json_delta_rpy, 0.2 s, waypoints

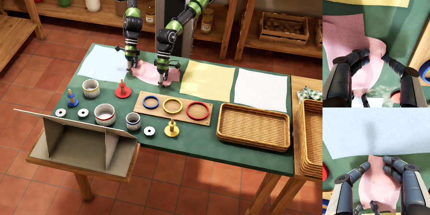R 450 -121 17, 0 0 -100, -100 0 0, 27, tips 0 -22 146, 12 23 147, -12 22 146. L 503 54 17, 0 0 -100, 100 0 0, 29, tips 0 23 145, 12 -23 146, -12 -22 146. Base. Camera 1642 294 1187, -63 -13 -76, -23 97 1

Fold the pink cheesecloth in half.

{"right": {"position": {"x": -10.0, "y": 0.5, "z": -2.5}, "rotation": {"roll": 0.0, "pitch": -0.9, "yaw": -0.1}, "grip": 0.06, "thumb": {"thumb_x": 0.0, "thumb_y": 10.9, "thumb_z": -0.7}, "index": {"index_x": 0.0, "index_y": -9.4, "index_z": 0.1}, "middle": {"middle_x": 0.0, "middle_y": -8.3, "middle_z": 0.1}}, "left": {"position": {"x": -10.5, "y": 0.2, "z": -2.3}, "rotation": {"roll": -0.2, "pitch": -1.0, "yaw": 0.5}, "grip": 0.08, "thumb": {"thumb_x": 0.0, "thumb_y": -9.4, "thumb_z": -0.3}, "index": {"index_x": 0.0, "index_y": 8.9, "index_z": 0.2}, "middle": {"middle_x": 0.0, "middle_y": 9.0, "middle_z": 0.3}}, "base": {"forward": 0.1, "left": 0.4, "turn_left": 0.0}}
